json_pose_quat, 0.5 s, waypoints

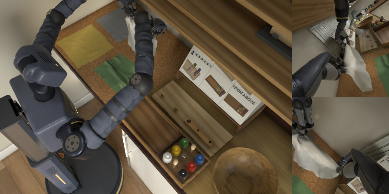R 640 110 254, 0 0 -100, 96 29 0, 0, tips 15 39 125, 23 50 126, 8 50 126, -10 43 56, -22 42 51. L 614 288 262, 17 -27 -95, -50 81 -31, 0, tips 19 -52 120, 28 -58 126, 6 -49 123, -10 -43 56, -22 -42 51. Base. Camera 67 -691 1332, 27 42 -87, 84 -55 0
{"right": {"position": [0.640, 0.110, 0.254], "rotation": [0.002, -0.597, -0.803, 0.000], "gripper": 0.000, "thumb": [0.015, 0.039, 0.125], "index": [0.023, 0.050, 0.126], "middle": [0.008, 0.050, 0.126], "ring": [-0.010, 0.043, 0.056], "little": [-0.022, 0.042, 0.051]}, "left": {"position": [0.614, 0.288, 0.262], "rotation": [0.044, -0.270, 0.950, -0.153], "gripper": 0.000, "thumb": [0.019, -0.052, 0.120], "index": [0.028, -0.058, 0.126], "middle": [0.006, -0.049, 0.123], "ring": [-0.010, -0.043, 0.056], "little": [-0.022, -0.042, 0.051]}, "base": [0.000, 0.000, 0.000]}

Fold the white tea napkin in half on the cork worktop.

{"right": {"position": [0.641, 0.109, 0.254], "rotation": [0.002, -0.596, -0.803, 0.000], "thumb": [0.018, 0.063, 0.115], "index": [0.020, 0.038, 0.120], "middle": [0.005, 0.039, 0.120], "ring": [-0.011, 0.043, 0.056], "little": [-0.021, 0.041, 0.051]}, "left": {"thumb": [0.019, -0.073, 0.107], "index": [0.020, -0.038, 0.118], "middle": [0.005, -0.038, 0.117], "ring": [-0.010, -0.042, 0.056], "little": [-0.022, -0.042, 0.050]}}
